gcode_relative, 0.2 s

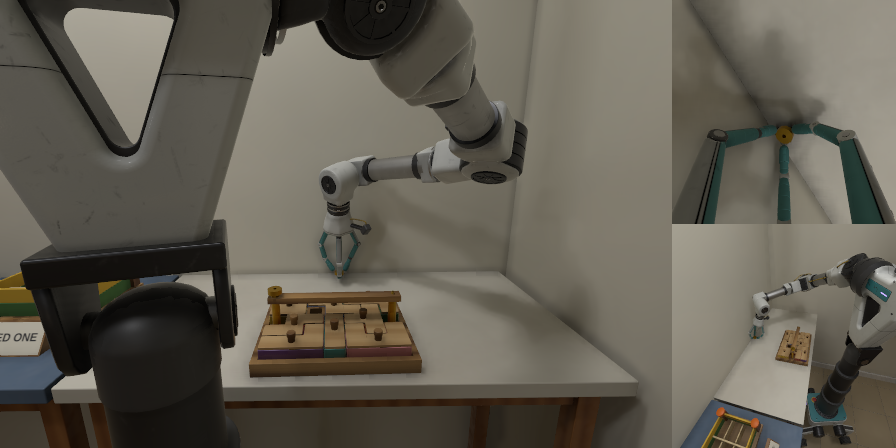R 568 -360 20, 31 -10 -94, -19 97 -17, 28, tips 0 -19 199, 18 10 200, -19 11 199. Base. Camera -301 -80 382, 93 -29 -24, -30 -95 -1

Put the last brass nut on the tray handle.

G91 G1 X0.0 Y0.2 Z-0.5 A0.0 B0.0 C0.0 S19.5
M100 (thumb) 0.0 3.5 0.0
M100 (index) -3.5 -1.0 0.0
M100 (middle) 2.7 -1.4 0.0
